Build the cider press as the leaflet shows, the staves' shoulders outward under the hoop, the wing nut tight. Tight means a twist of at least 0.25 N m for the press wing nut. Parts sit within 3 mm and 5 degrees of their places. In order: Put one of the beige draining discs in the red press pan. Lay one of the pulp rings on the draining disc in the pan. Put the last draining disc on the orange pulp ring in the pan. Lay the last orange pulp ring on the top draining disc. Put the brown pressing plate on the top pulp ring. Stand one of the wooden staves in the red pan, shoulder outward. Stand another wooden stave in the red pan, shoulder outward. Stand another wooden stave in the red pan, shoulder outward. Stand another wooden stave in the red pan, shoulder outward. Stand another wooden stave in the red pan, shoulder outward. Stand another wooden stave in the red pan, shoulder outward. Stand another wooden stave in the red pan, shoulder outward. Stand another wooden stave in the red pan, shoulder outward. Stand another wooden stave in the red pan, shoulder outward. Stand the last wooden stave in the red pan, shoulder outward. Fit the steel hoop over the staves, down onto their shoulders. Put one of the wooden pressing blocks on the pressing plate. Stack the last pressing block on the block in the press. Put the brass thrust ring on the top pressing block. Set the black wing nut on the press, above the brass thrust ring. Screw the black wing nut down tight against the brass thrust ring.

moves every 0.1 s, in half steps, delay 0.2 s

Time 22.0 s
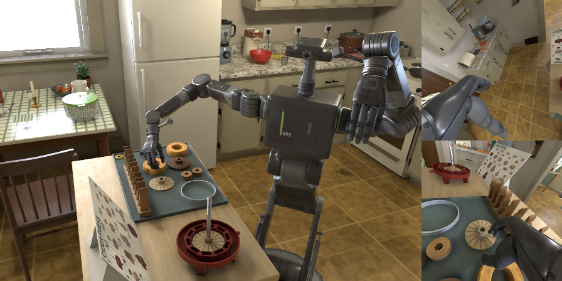C528 R443730633534593487464500407048t515515625i524578626m507579625r490540566l479539560e497656692 L597603467500600500541500591096t515512623i521394624m504394625r487393622l472396602e651615512

R481498539
R494498514
hold
hold
hold
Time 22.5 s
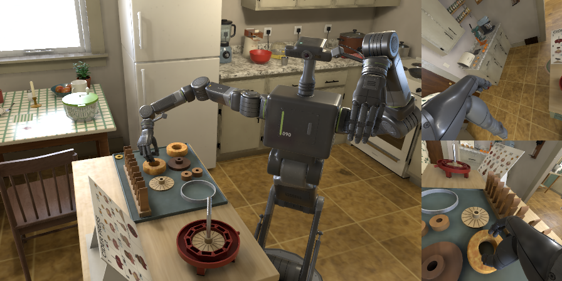C528 R438731646534593488467499406048t515515625i524578626m507579625r490540566l479539560e496657691 L597603467500600500541500591096t515512623i521394624m504394625r487393622l472396602e651615512

hold
R501500496
hold
hold
hold
hold
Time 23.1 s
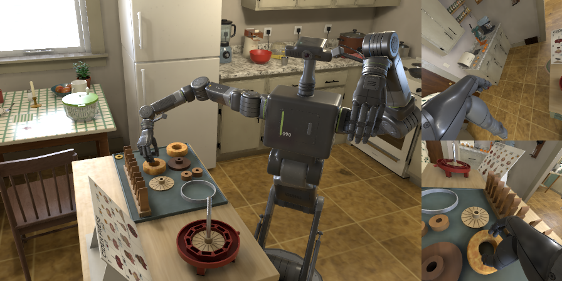C528 R437731645533593488467500406048t515515625i524578626m507579625r490540566l479539560e495657691 L597603467500600500541500591096t515512623i521394624m504394625r487393622l472396602e651615512

Rt500494500i500508499m500503500r500500501
Rt500477499i500526495m499517498r499502515l501499504
Rt498461492i498542487m499530494r496524541l499507529
Rt500457484i497540484m498544485r494564545l494540545
Rt498469483i498528485m498533487r496587522l488577526
Rt501484487r499568499l490576499
Rm499509494r503533489l496547482
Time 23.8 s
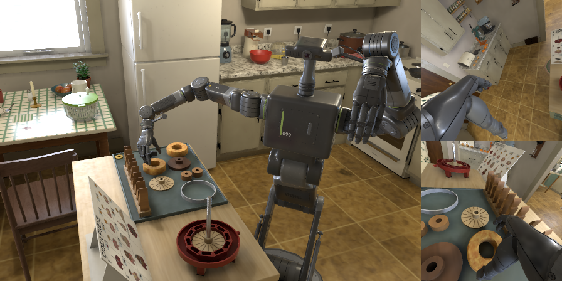C528 R437731645533593488467500406096t514469613i521625610m505622614r485596616l473575606e495657691 L597603467500600500541500591096t515512623i521394624m504394625r487393622l472396602e651615512

Rr503510494l502516487
R501500497t501503502i499497503m500497503r502498502l504497503
R501514496t500505505i499495505r500496504l503496504
R502530493t500504504l501495505
R502538493t500504504i500494505m500495504r500496504l500495504e491530490
